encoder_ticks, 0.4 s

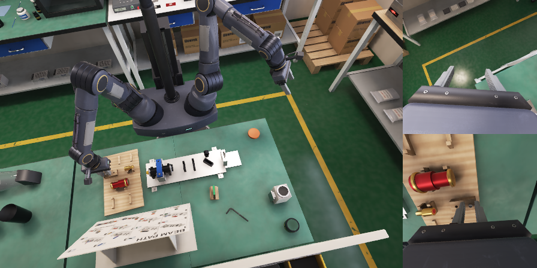R joints -27 32 -66 116 19 40 -46, 358 -368 43, 0 0 -100, 0 -100 0, 22. L joints 24 -28 -17 117 -45 50 31, 204 539 255, 21 50 -84, 86 -50 -8, 74. Torso joints 499. Base. Camera 820 74 1049, -50 4 -87, 18 98 -6
1746,2409,1301,3368,2265,2497,1522,22,2320,1727,1851,3384,1540,2614,2402,74,499,0,0,2048

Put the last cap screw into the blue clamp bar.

1745,2408,1299,3368,2264,2498,1523,0,2320,1727,1851,3384,1540,2614,2402,74,499,0,0,2048
